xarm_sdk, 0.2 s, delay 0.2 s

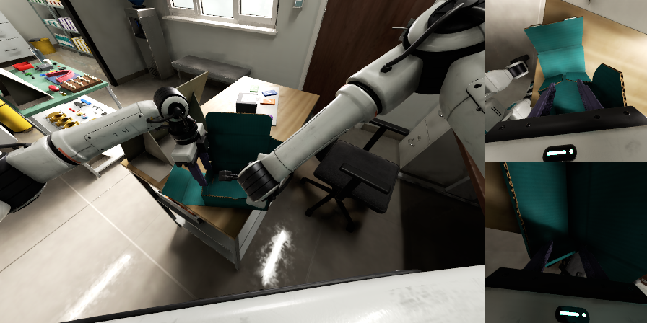R 442 -120 872, 53 -25 -81, 74 -35 58, 68. L 477 78 889, -2 -11 -99, 97 -23 0, 56. Base. Head -7 50. Camera 145 -8 1333, 64 -8 -76, -12 -99 0
right.set_servo_cartesian([441.9, -120.1, 872.2, 144.5, -0.2, 64.8])
right.set_gripper_position(453)
left.set_servo_cartesian([476.8, 77.6, 888.5, 179.8, 6.3, 76.8])
left.set_gripper_position(371)
base.move(0.0, 0.0, 0.0)
head.move(-6.9, 49.8)

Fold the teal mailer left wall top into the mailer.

right.set_servo_cartesian([441.6, -118.0, 902.6, 165.4, -3.2, 36.6])
right.set_gripper_position(176)
left.set_servo_cartesian([480.6, 92.9, 910.9, 179.8, 5.0, 77.2])
left.set_gripper_position(455)
base.move(0.1, 0.0, 0.0)
